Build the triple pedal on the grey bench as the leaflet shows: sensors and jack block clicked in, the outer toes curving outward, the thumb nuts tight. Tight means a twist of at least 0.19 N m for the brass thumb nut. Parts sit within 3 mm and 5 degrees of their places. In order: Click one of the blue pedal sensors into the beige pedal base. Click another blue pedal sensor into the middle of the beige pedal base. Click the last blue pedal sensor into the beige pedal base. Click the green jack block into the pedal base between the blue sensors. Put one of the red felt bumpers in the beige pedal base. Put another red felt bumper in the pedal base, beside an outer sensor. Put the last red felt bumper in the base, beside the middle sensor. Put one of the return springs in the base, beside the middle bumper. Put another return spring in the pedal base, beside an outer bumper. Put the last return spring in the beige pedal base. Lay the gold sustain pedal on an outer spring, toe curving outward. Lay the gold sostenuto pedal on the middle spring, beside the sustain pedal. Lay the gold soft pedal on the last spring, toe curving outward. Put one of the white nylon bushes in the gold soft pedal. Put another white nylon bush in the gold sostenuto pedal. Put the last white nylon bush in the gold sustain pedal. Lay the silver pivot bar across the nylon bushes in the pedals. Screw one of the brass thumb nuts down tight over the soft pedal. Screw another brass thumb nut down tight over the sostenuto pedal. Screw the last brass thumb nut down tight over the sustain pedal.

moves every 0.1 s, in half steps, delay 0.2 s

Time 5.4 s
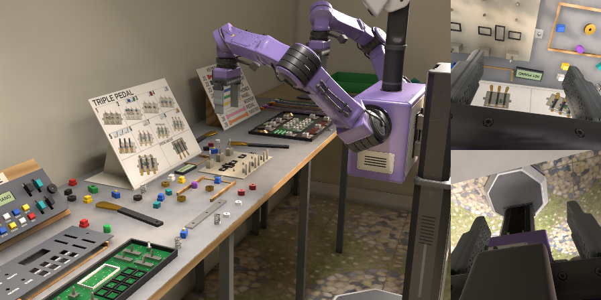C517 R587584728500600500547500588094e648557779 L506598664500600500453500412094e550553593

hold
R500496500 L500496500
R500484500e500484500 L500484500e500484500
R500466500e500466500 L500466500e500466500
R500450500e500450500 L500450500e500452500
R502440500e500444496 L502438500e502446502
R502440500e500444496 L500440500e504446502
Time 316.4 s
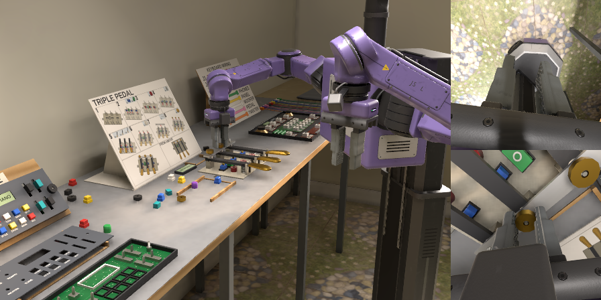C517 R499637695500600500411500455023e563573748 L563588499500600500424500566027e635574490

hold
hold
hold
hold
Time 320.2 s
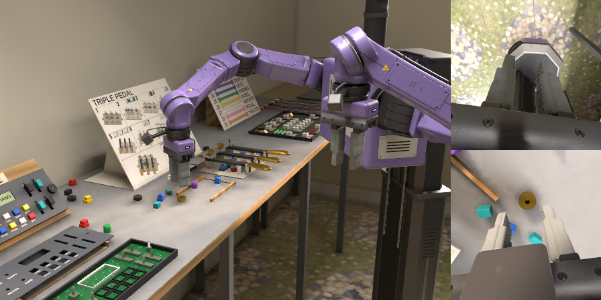C517 R472638607500600500554500416040e517560673 L563588499500600500424500566027e635574490

R504514500500498500500
R506532501500496502500
R506548501
R504552500
R502546500
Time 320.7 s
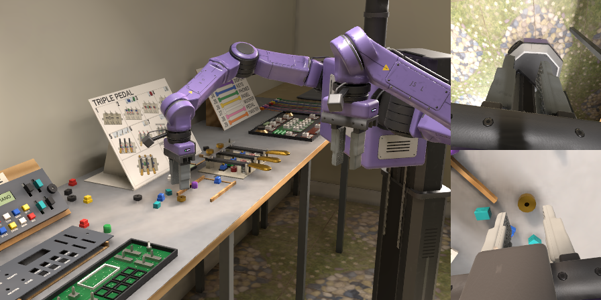C517 R472642607500600500555500417040e516562673 L563588499500600500424500566027e635574490

R500536500
R500520500
hold
hold
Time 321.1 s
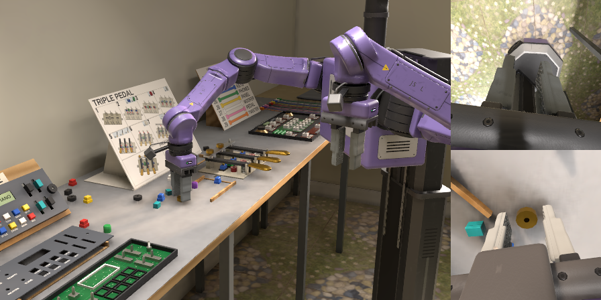C517 R472650607500600500556500417040e516565673 L563588499500600500424500566027e635574490

hold
R500500500500500500460
hold
hold
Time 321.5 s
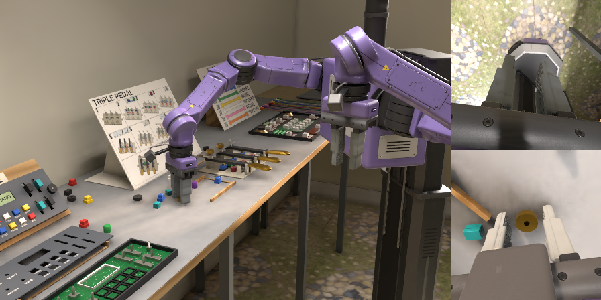C517 R473650607499600500556500417026e516566673 L563588499500600500424500566027e635574490

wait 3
R500476500
R502450502
R505420513
R509408525500498500500
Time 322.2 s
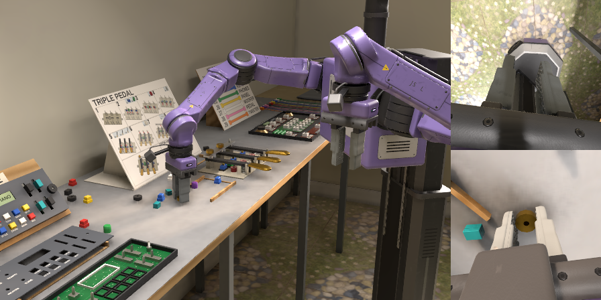C517 R473649607499600500556500417024e516565673 L563588499500600500424500566027e635574490

R515418546500488498500
R522438567500474498500
R529466596500456498500
R536486619502440498500
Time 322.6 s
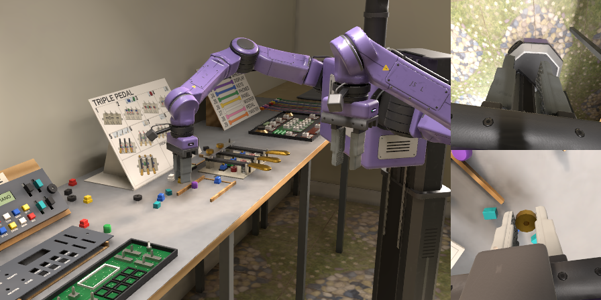C517 R474634611499600500558500418024e517556679 L563588499500600500424500566027e635574490

R544498640502420498500
R550500653502404498500
R550500655502394498500
R550500653502390498500
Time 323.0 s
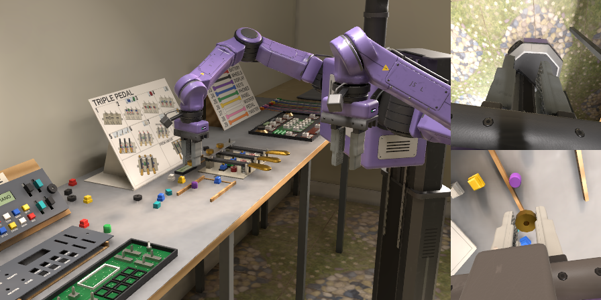C517 R480630630499600500582501443024e522550699 L563588499500600501424500566027e635574490

R549500649502388498500
R549502649502386498500
R548502651502386498500
R548502651504390498500
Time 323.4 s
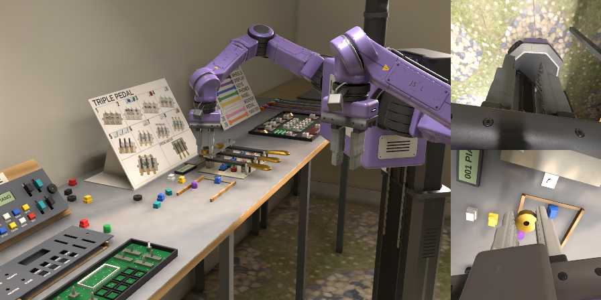C517 R490630661499600499599502516024e540552730 L563588499500600501424500566027e635574490

R547500643504400498500
R543502632504410498500
R540504620502422498500e603672547
R540506616502432496500e598658522
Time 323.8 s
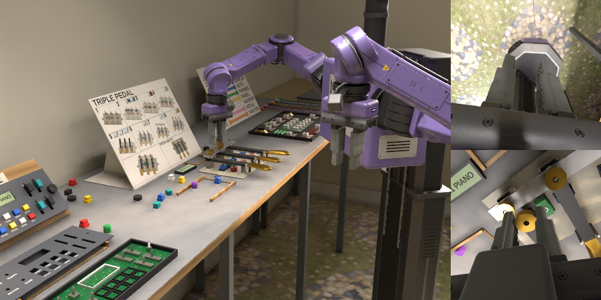C517 R498630685498600499572502569024e557561744 L563588500500600501424500566027e635574490

R537510607504450497500e584602506
R529512580504466498500e560534503
R517514546504480498500e536492506
Re515480506
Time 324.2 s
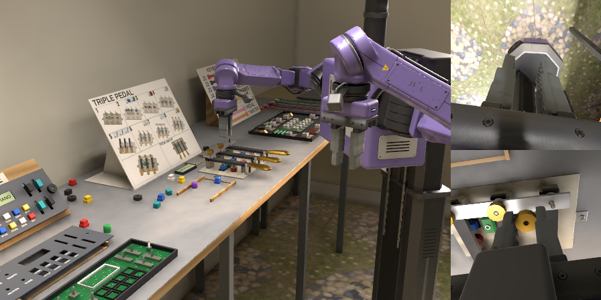C517 R505630706499600498536502593024e576590750 L563588500500600500424500566027e635574490

R501504506
hold
hold
hold
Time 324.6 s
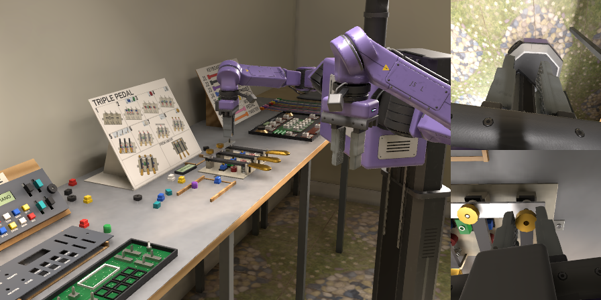C517 R507632712500600500528500596024e581588751 L563588499500600500424500566027e635574490

R502500500
R504502498500502500500
R504506498
R504508500
R502510500
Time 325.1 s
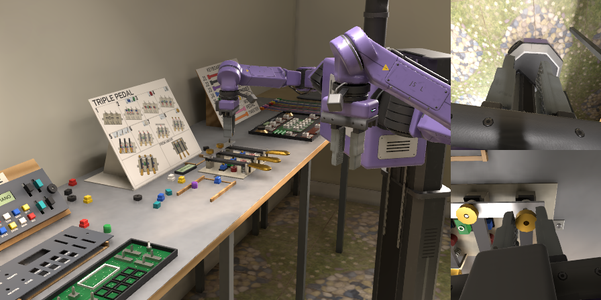C517 R508633711500600500528500596024e581589751 L563588499500600500424500566027e635574490

R500510500
R500510500
R500510500
R500510500
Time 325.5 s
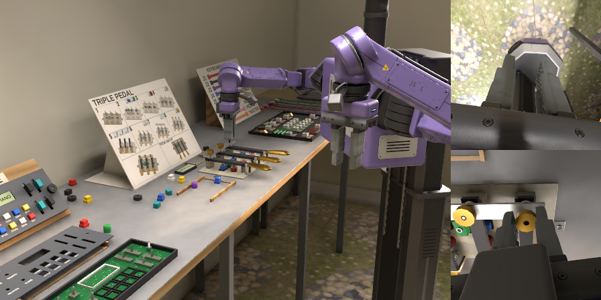C517 R508634711500600500528500596024e582589751 L563588499500600500424500566027e635574490

R500512500
hold
hold
R500504500
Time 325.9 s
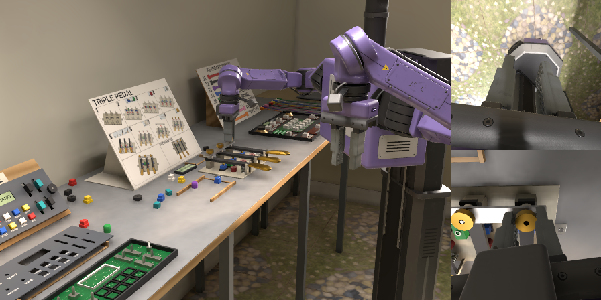C517 R508636711500600500529500596024e582589751 L563588499500600500424500566027e635574490

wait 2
R500504500500524498500
R500504502500550498500
R500504502500584500500
R500504502500606500500
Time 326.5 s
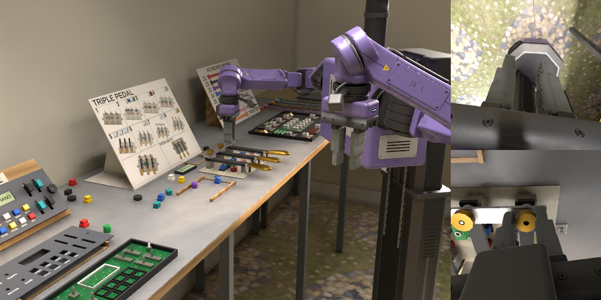C517 R508636711500600500536500593024e581590751 L563588499500600500424500566027e635574490

R500504502500620500500
R500504502500624500500e501526494
R500504502500626500500
R500504500500626500500
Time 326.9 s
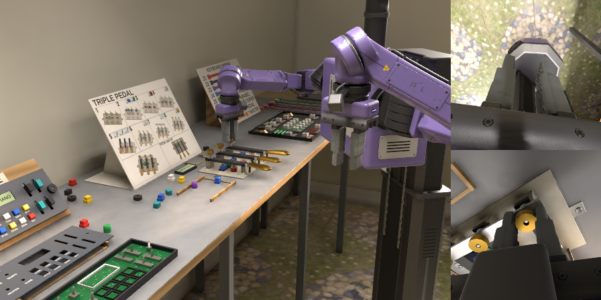C517 R508636711500600500585500552024e581593750 L563588499500600500424500566027e635574490

R500504500500626500500
R502504500500626500500e501532490
R502504502500626500500
R502502500500626500500
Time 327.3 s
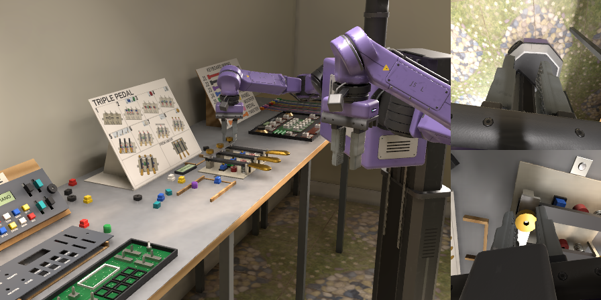C517 R508636711500600500599500486024e581596749 L563588499500600500424500566027e635574490

R502502500500626500500e499522492
R502502500500626500500e498512496
R502502500500626500500e500502500
R502502500500626500500e502496502
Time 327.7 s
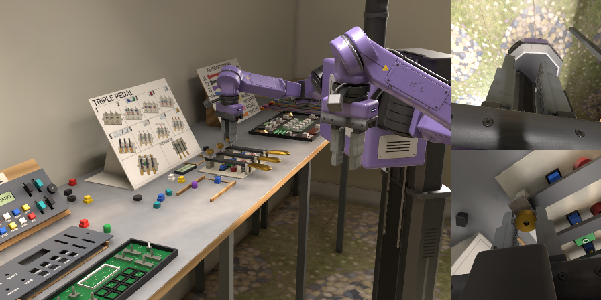C517 R508636711500600500560500420024e581601747 L563588499500600500424500566027e635574490

R502502500500626500500e502496502
R502502500500626500500e502500500
R502502500500626500500e500502498
R502502500500626500500e502500500
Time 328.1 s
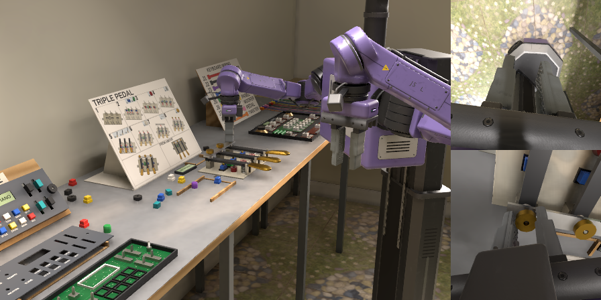C517 R508636711500600500485500401024e581601747 L563588499500600500424500566027e635574490

R502502500498626500500e500498500
R502502500498626500500
R502502500500624500500e500504498
R502502500500624500500e500498500
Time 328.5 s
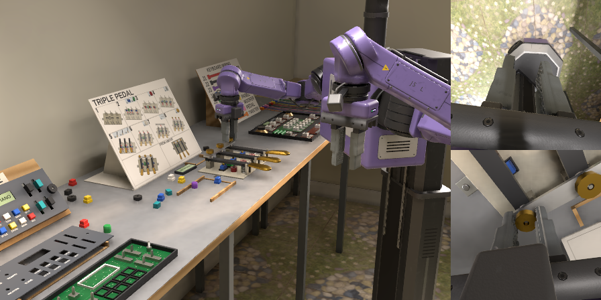C517 R508636711500600500414500450024e581601747 L563588499500600500424500566027e635574490

R502502500500624500500e500494502
R502502500500626500500e500502500
R502502500500626500500e500504498
R500502500498620500500e500498500
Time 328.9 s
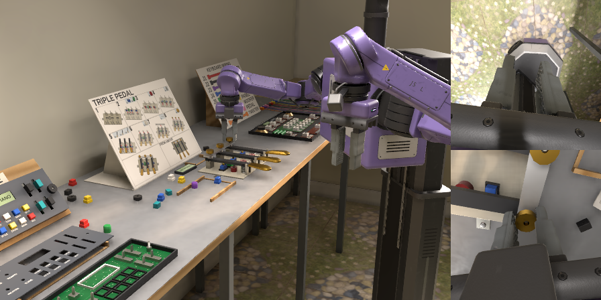C517 R508636711499600500403499526024e581601747 L563588499500600500424500566027e635574490

R500502500498596500500
R500502500500566500500
R500502500500536498500
hold
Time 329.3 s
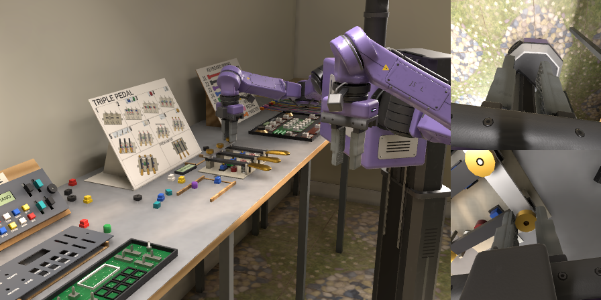C517 R508636711499600500438500578024e581601747 L563588499500600500425500566027e635574490

hold
hold
R500502500500476500510
R500502500500448500508
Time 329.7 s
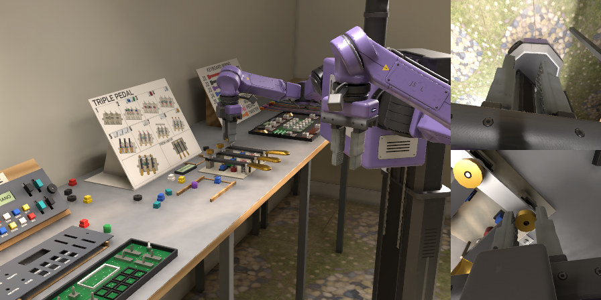C517 R508636711500600500451500587024e581602747 L563588499500600500424500566027e635574490

R500500500500414500500
R502500500498390500500
R500498500498376500500
R500500500500370500500
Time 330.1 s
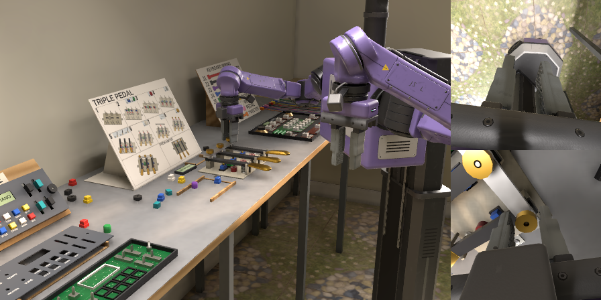C517 R508637711500600501430500571032e581600748 L563588499500600500424500566027e635574490

R500500500500370500500
R500500500500370500500
R500500500500370500500
R500500500500370500500
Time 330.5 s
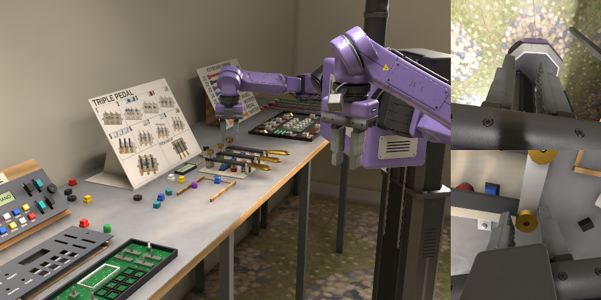C517 R508637711500600500401500488032e581593750 L563588499500600500424500566027e635574490

R500500500500370500500
R500498500500372500500
R500498500500372500500
R500500500500370500500
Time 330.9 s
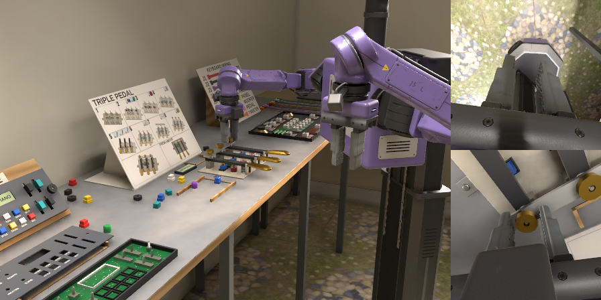C517 R508637711500600500441500419032e581589751 L563588499500600500424500566027e635574490

R500500500498370500500
R500500502498370500500
R500500500500370500500
R500500500500370500500
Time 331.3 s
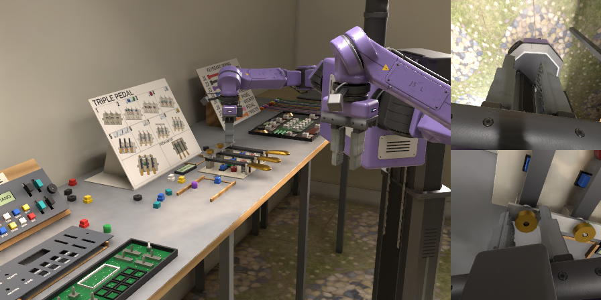C517 R508637711500600500519500402032e581587751 L563588499500600500424500566027e635574490

R500500500500370500500
R500500500500372500500
R500500500500370500500
R502500500500370500500
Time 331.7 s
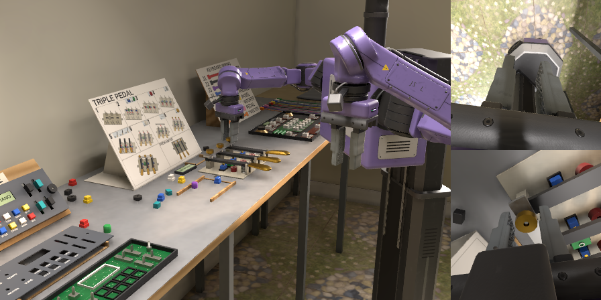C517 R508637711500600500585500447032e581585752 L563588499500600500424500566027e635574490

R500500500500370500500
R500500500500370500500
R500498500500370500500
R500500500500376498500
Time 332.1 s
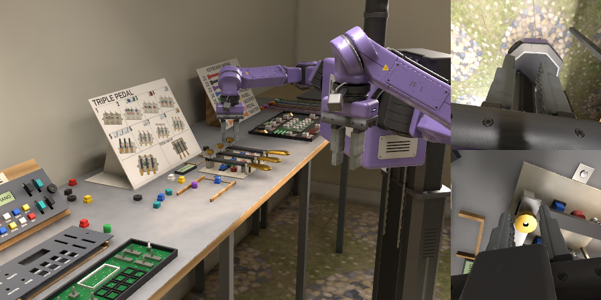C517 R508637711500600500596500526032e582583752 L563588499500600500424500566027e635574490

R500500500500402498500
R500502500500436498481
R500500500500488500500
R500500500500534500500
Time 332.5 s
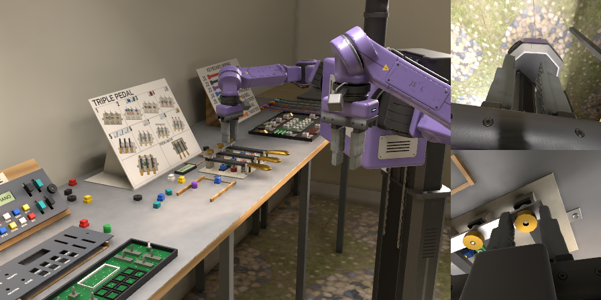C517 R508637711500600500556500583032e581582752 L563588499500600500424500566027e635574490

R500500502500580500500
R500500502500610500500
R500500502500626500500
R500500502500630500500
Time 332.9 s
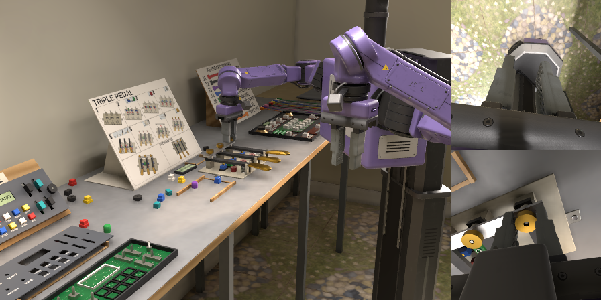C517 R508637711500600500568500573024e581582752 L563588499500600500424500566027e635574490

R500500502500630500500
R502500502500630500500
R502500502502630500500
R502500502502630500500
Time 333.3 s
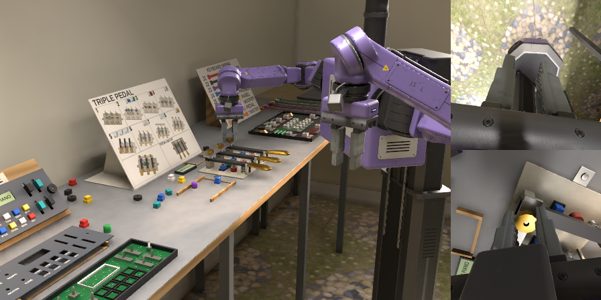C517 R508637711500600500600500502024e581584752 L563588499500600500424500566027e635574490

R502500502502630500500
R502500500500630500500
R502500500500630500500
R502500500500630500500
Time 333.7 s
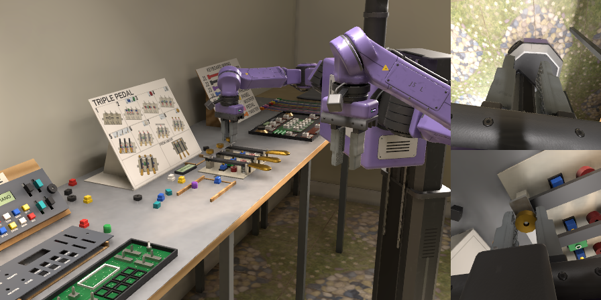C517 R508637711500600500562500421024e581586751 L563588499500600500424500566027e635574490

R502500500500630500500
R502500500500630500500
R502500500500630500500
R502500500500630500500
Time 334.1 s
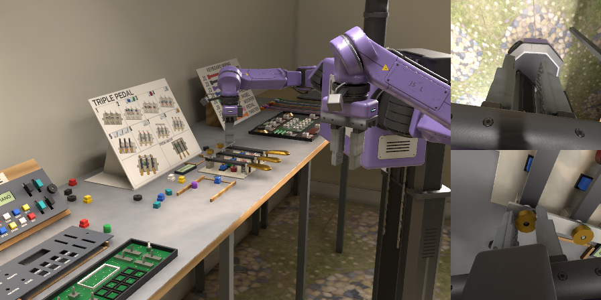C517 R507637711500600500494500400024e582588751 L563588499500600500424500566027e635574490

R502500500500630500500
R502500500500630498500
R502500500500630498500
R502500500500630500500
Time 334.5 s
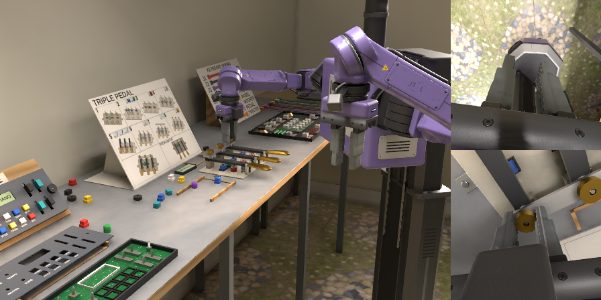C517 R508637711499600500423500436024e582591750 L563588499500600500424500566027e635574490

R502500500500630500500
R502500500500630500500
R502500500500630500500
R500500500500624500500
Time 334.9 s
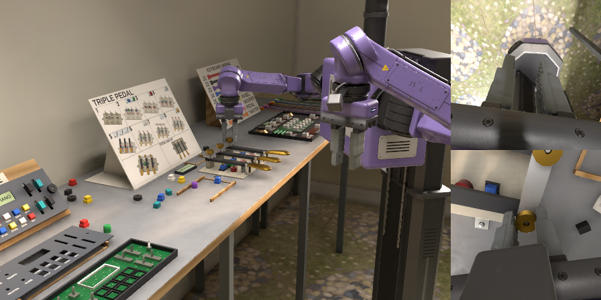C517 R508637711500600500401500513024e582595750 L563588499500600500424500566027e635574490

R500498500500598500500
R500498500498568500500
R500498500498536500500
hold
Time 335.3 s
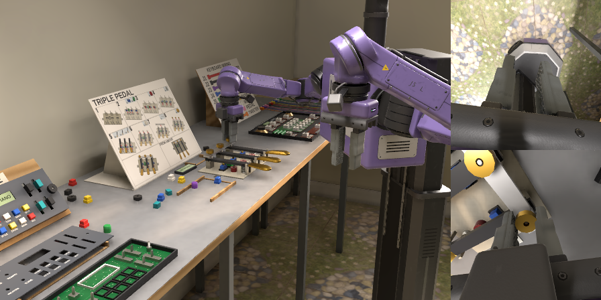C517 R508637711500600501438499578024e581600748 L563588499500600500424500566027e635574490

hold
hold
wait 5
R500498500500476500510
R500498500500450500508
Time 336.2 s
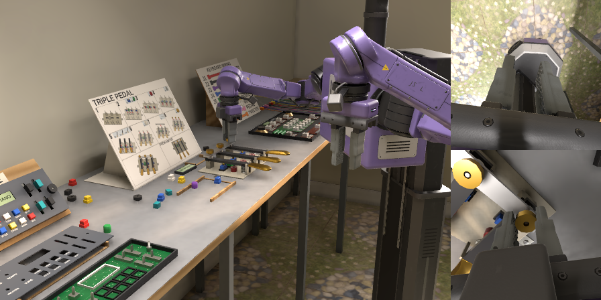C517 R508637711500600500451500587024e581601748 L563588499500600500424500566027e635574490

R502498500500416500500
R502498500500390500500
R502500500500376500500
R500500500500370500500
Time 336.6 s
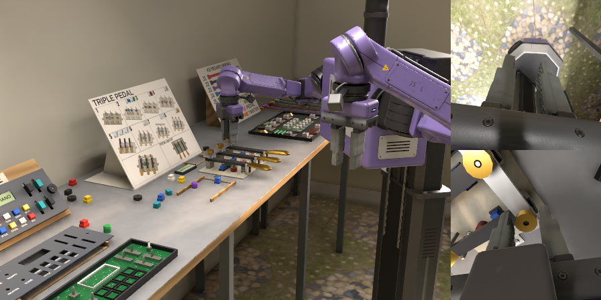C517 R508637712500600500430500571032e581599748 L563588499500600500424500566027e635574490

R500500500500370500500
R500500500500370500500
R500500500500370500500
R500500500500370500500
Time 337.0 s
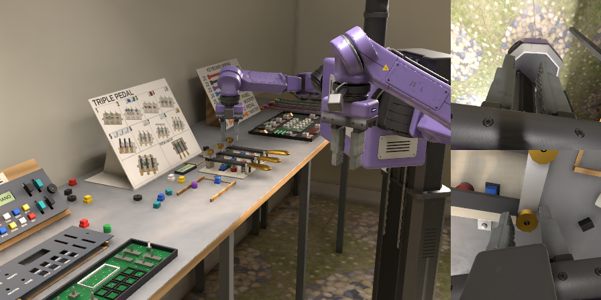C517 R508637712500600500400500498032e581593750 L563588499500600500424500566027e635574490

R500498500500370500500
R500500500500372500500
R500500500500372500500
R500500500500370500500
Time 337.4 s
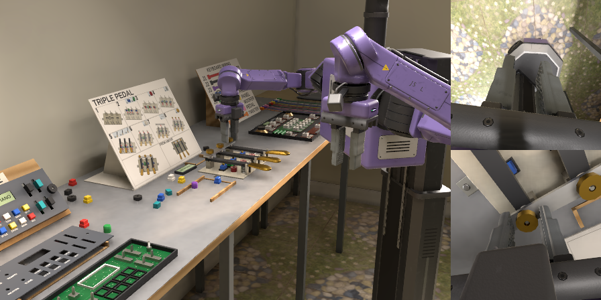C517 R508637711500600500433500425032e581589751 L563588499500600500424500566027e635574490

R500498500500370500500
R500500500500370500500
R500500500500370500500
R500500500500370500500
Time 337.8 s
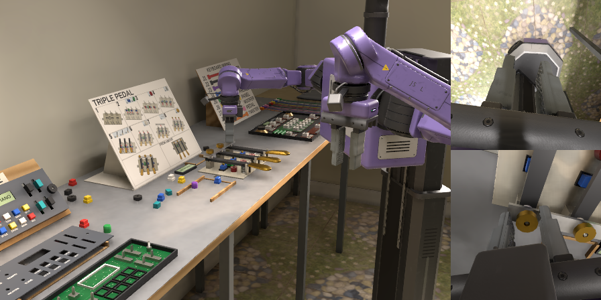C517 R508637711500600500519500402032e581586751 L563588499500600500424500566027e635574490

R500500500500370500500
R500500500500370500500
R500500500500370500500
R500500500500370500500
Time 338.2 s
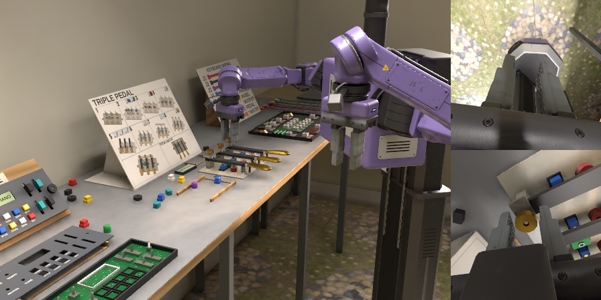C517 R508637711500600500579501439032e582585752 L563588499500600500424500566027e635574490

R500500500500370498500
R500500500500370498500
R500500500500370498500
R500498500500376500500
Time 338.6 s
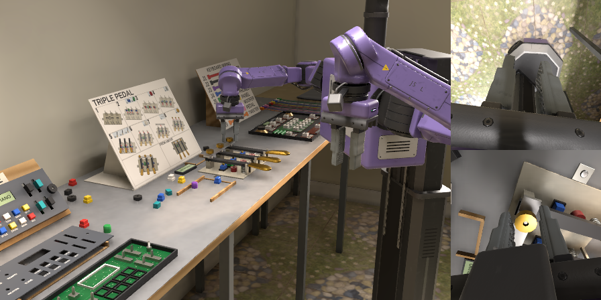C517 R508637711500600500599500517032e582583752 L563588499500600500424500566027e635574490

R502500500500400500500
R500500500500436500481
R500502500500488500500
R500500500500536500500
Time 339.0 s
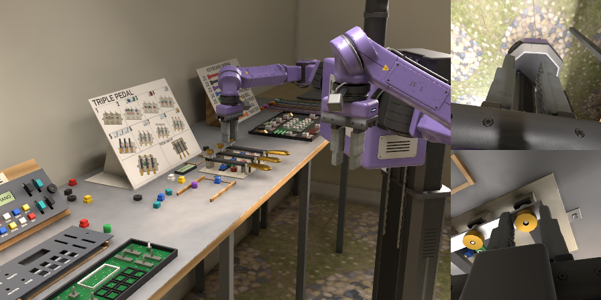C517 R508637711500600500559500581032e581582752 L563588499500600500424500566027e635574490

R500500502500580500500
R500500502500610500500
R500500502500626500500
R500500502500630500500
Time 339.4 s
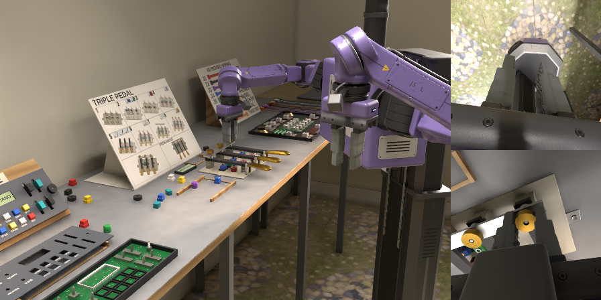C517 R508637711500600500568500574023e581582752 L563588499500600500424500566027e635574490

R500500502500630500500
R502500502500630500500
R502500502500632500500
R502500502500632500500
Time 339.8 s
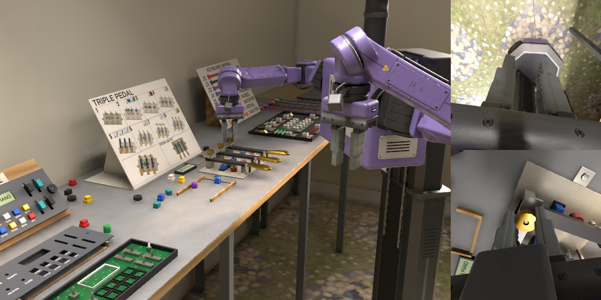C517 R508637711500600500600500493023e581584752 L563588499500600500424500566027e635574490

R502500502500632500500
R502500502500630500500
R502500502500630500500
R502500502500630500500
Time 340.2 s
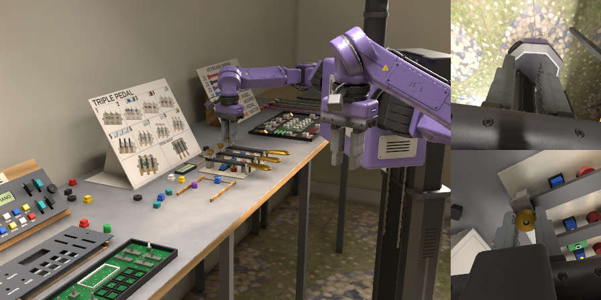C517 R507637711500600500570500428023e581585751 L563588499500600500424500566027e635574490

R502500502500632500500
R502500500500632500500
R502500500500630500500
R502500500500630500500
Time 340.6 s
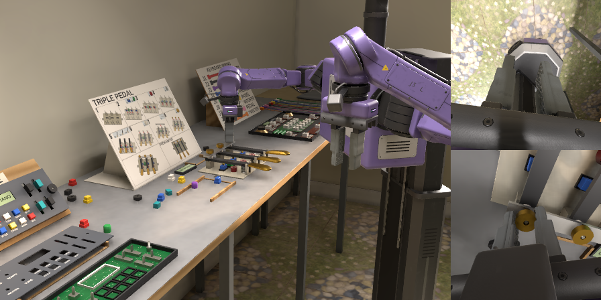C517 R507637711500600500484500401023e581588751 L563588499500600500424500566027e635574490

R502500500500630500500
R502500500500630500500
R502500500500630500500
R502500500500630500500
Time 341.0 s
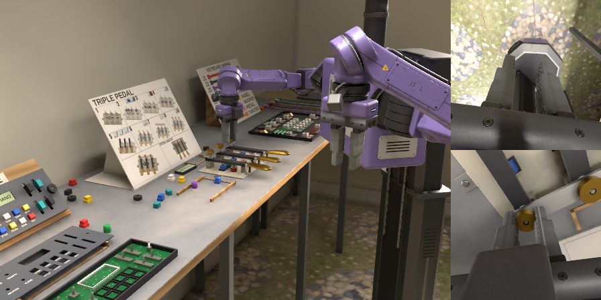C517 R507637712500600500417500444023e582591750 L563588499500600500425500566027e635574490

R502500500500630500500
R502500500500630500500
R502500500500630500500
R500500500500626500500e495536487
